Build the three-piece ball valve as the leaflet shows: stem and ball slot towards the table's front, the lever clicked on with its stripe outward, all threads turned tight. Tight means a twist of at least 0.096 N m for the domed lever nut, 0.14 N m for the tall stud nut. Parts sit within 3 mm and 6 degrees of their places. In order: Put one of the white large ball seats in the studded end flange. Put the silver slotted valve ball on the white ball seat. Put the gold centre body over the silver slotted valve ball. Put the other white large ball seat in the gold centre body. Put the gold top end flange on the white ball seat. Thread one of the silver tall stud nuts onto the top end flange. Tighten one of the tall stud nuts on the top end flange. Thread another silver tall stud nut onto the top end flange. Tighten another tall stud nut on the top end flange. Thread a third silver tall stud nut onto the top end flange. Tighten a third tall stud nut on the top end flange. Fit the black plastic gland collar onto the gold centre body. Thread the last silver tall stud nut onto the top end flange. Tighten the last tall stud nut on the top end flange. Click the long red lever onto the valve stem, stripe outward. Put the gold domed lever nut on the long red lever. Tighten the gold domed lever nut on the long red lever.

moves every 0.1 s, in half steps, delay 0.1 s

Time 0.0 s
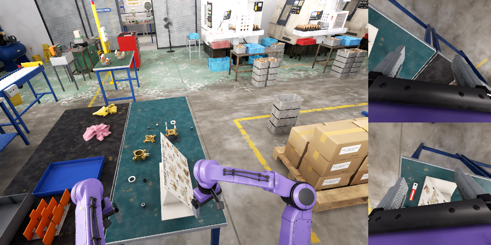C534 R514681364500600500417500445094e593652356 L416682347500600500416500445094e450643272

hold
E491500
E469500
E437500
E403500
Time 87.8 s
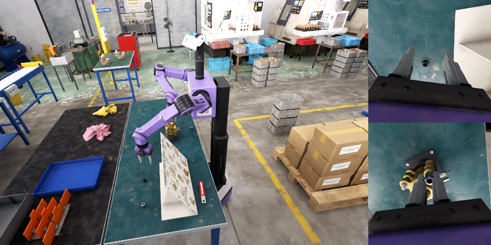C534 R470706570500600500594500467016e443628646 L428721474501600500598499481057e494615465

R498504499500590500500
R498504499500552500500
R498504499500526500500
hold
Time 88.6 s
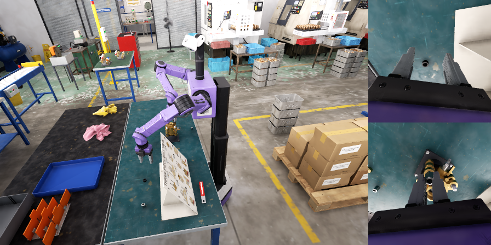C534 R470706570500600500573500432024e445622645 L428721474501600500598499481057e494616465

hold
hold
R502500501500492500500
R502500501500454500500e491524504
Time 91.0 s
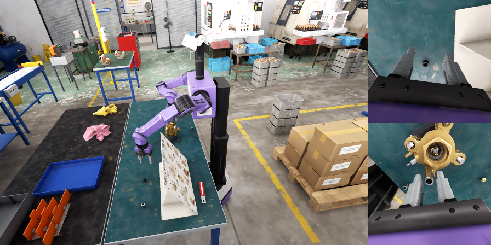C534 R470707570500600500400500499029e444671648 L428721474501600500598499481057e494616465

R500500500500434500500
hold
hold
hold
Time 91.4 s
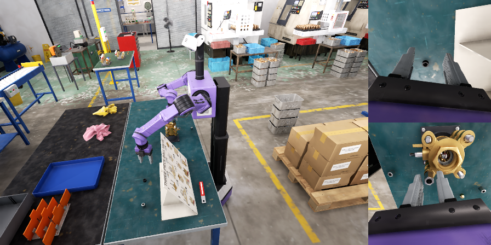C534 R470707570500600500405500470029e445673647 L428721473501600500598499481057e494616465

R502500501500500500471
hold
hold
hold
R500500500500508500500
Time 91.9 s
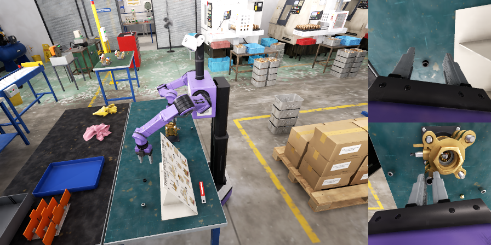C534 R470707570500600500405500470016e445673647 L428721474501600500598499481057e494616465

R500500500500546500500e495490504
R500500500500592500500
R500500500500626500500e485454508
R500500500500642500500
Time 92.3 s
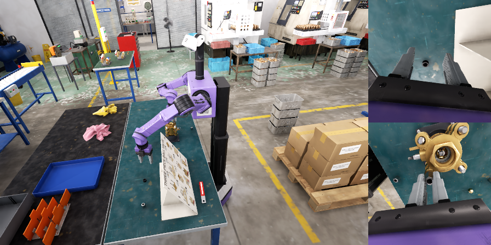C534 R470707570500600500400500508016e444669648 L428721474501600500598499481057e494615465

R500500500500646500500e485438503
R500500500500648500500e487438504
R500500500502650501500e488440501
R500500500502650501500
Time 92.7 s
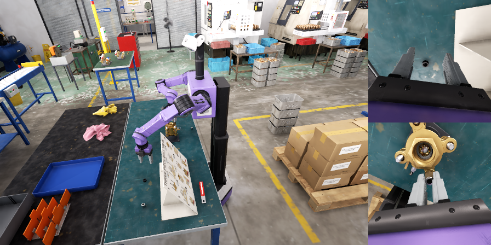C534 R470707570500600500438500578016e442660649 L428721474501600500598499481057e494616465

R500500500500650500500e493440501
R500500500500648500500
R499500502500648500500e496442498
R499500502500648500500
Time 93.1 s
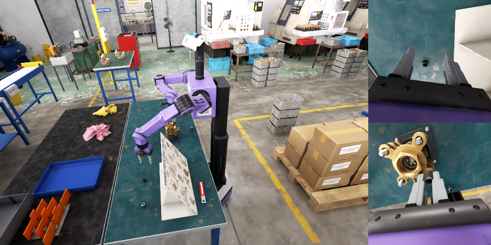C534 R470707570500600500516501599016e441650649 L428721474501600500598499481057e494615465

R499500502500650500500e502440496
R499500502501650498500
R499500502501648498500e505440494
R499500502501648498500e508440488
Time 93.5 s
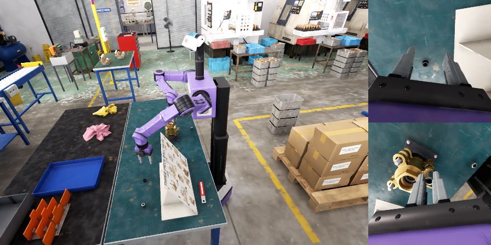C534 R470707570500600500584500555016e441639648 L428721473501600500598499481057e495616465

R499500502500648500500
R499500502500650500500e513436489
R499500502501650498500
R499500502501642498500e517444484
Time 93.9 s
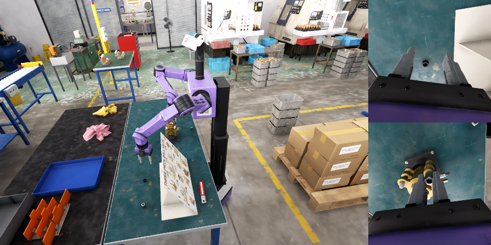C534 R470707570500600500597500475016e443629646 L428722473501600500598499481057e494616465

R499500502501606498500
R500500500502566501500
hold
hold
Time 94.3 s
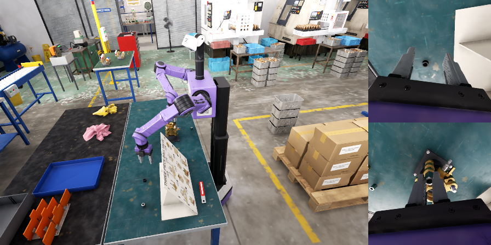C534 R470707570500600500574500433016e445623645 L428721474501600500598499481057e494616465

hold
R500500500500500500500
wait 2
R499500502500500500513
hold
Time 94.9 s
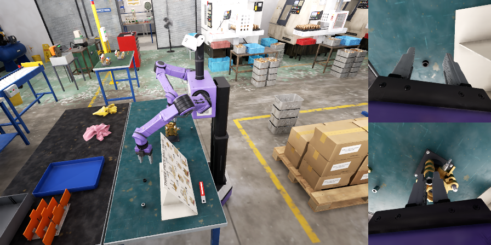C534 R470707570500600500573500432016e445623645 L428721474501600500598499481057e494615465

hold
R500500500
R500500500500476500500
R500500500500432500500e490534506
R500500500500388500500
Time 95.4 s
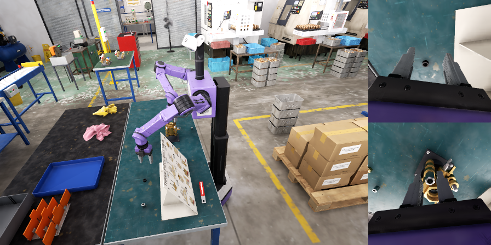C534 R470707570500600500577500436029e444624645 L428721474501600500598499481057e494616465

R500500500500364500500e482566513
R500500500500354500500
R502500501500352500500e486570509
R500502500500352500500
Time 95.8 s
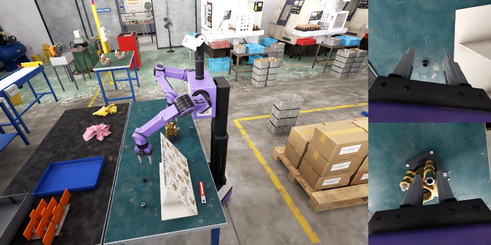C534 R470707570500600500600500504029e442634647 L428721474501600500598499481057e494616465

R500500500500352500500e492568507
R500500500499352502500
R500500500499350502500e495564504
R502500501499350502500e499560502
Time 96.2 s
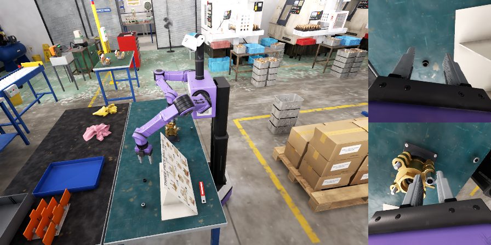C534 R470707570500600500564500576029e441644648 L428721473501600500598499481057e494615465

R500502500500350500500e501566503
R500500500500352500500e504564502
R500500500500352500500
R499500502499352502500e508562502
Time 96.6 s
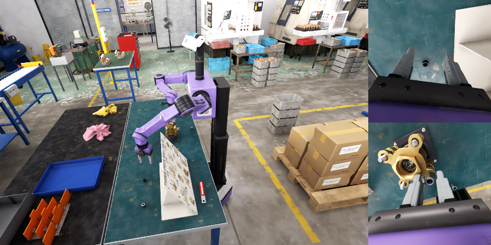C534 R470707570500600500487500599029e441655649 L428721473501600500598499481057e494616465

R499502502499352502500
R500500500499352502500e512566499
R500500500500352500500
R502500501500350500500e516564495
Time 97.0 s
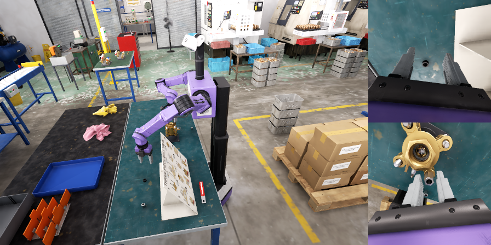C534 R470707570500600500418500557029e442665649 L428721474501600500598499481057e494616465

R502500501500350500500
R500500500500374500500e518554491
R500500500499414502500
R500502500500454500500
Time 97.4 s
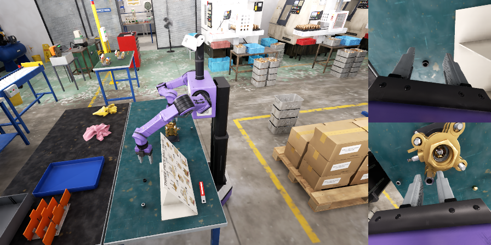C534 R470707570501600500401501483029e445673648 L428721474501600500598499481057e494616465

hold
hold
hold
R500500500500500500471
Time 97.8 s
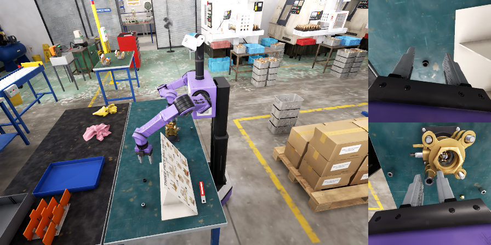C534 R470707570501600500405500470029e446674647 L428721474501600500598499481057e494616465

hold
hold
hold
R500500500500526500500
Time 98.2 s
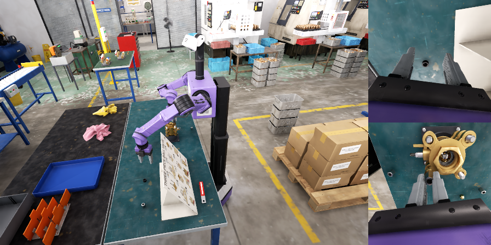C534 R470707570501600500405500470016e446674647 L428721474501600500598499481057e494616465

R500500500500570500500e489470503
R500500500500612500500
R500500500502636501500e482444504
R500500500502646501500
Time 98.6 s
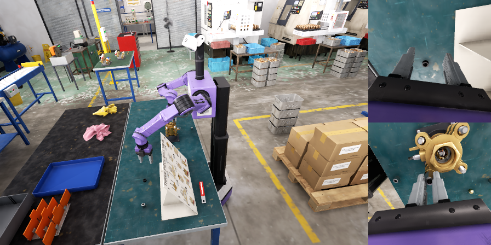C534 R470707570500600499400500508016e443668648 L428721474501600500598499481057e494616465

R500500500502648501500e486440502
R500500500500648500500
R500500500500648500500e490442502
R500500500500648500500
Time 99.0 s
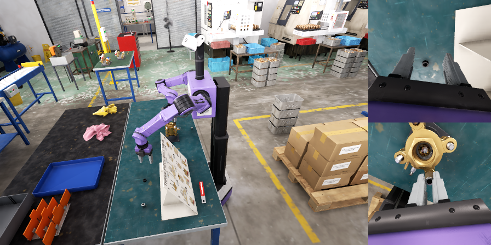C534 R470707570500600499438500578016e441658649 L428721474501600500598499481057e494615465

R500500500500650500500e494442499
R500500500500650500500
R499500502501650498500e498440499
R499500502501648498500e501440494
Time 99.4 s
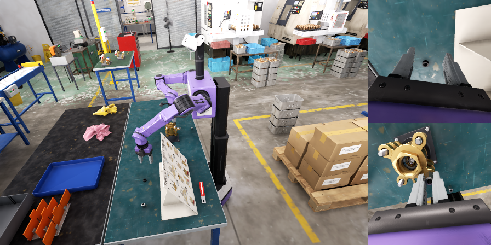C534 R470707570500600499516501599016e440648649 L428721474501600500598499481057e494615465

R499500502501648498500
R499500502500648500500e506440489
R499500502500650500500
R499500502500650500500e509438491
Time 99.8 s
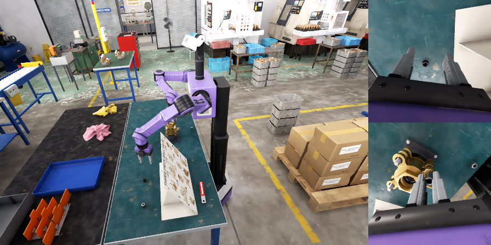C534 R470707570500600499584500555016e441639648 L428721473501600500598499481057e494616465

R499500502501648498500e513434489
R499500502501648498500e514440487
R499500502501648498500e516438486
R499500502500626500500
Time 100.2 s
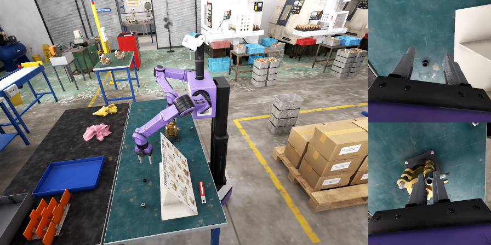C534 R470707570500600500597500475016e443628646 L428721473501600500598499481057e494616465

R499500502500586500500
R499500502502546501500
hold
hold
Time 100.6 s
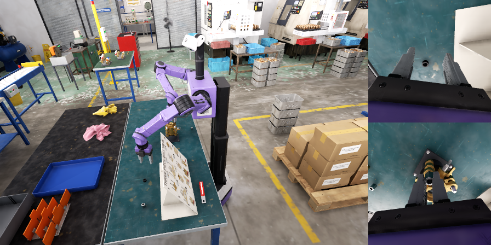C534 R470707570500600500574500433016e445623645 L428721473501600500598499481057e494616465

hold
hold
R500500500500500500513
Re497506501
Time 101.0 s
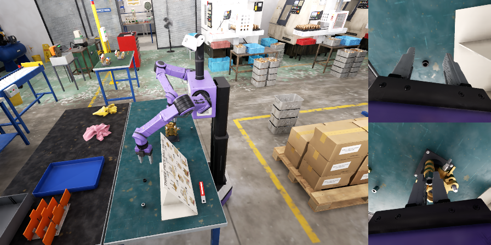C534 R470707570500600500574500432018e445623645 L428721473501600500598499481057e494616465

hold
hold
R500498500500492500500
R502498501500454500500e495518506
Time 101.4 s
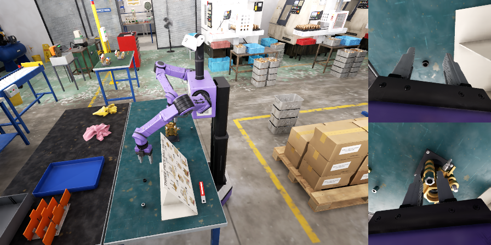C534 R470707570500600500574500433029e444624645 L428721474501600500598499481057e494615465

R502498501500410500500e488540510
R501500503502374501500e484560510
R499500502502358501500
R497502501500352500500e487566507
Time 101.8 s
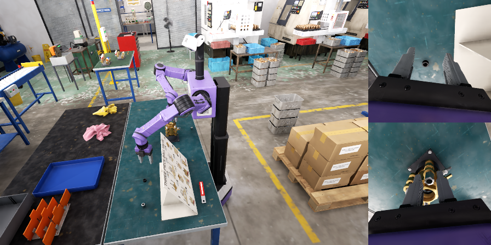C534 R470707570500600500599500484029e442631646 L428721474501600500598499481057e494616465

R498500499500352500500e489566508
R500500500500352500500
R502500501500352500500e494560508
R502500501500350500500e496562503
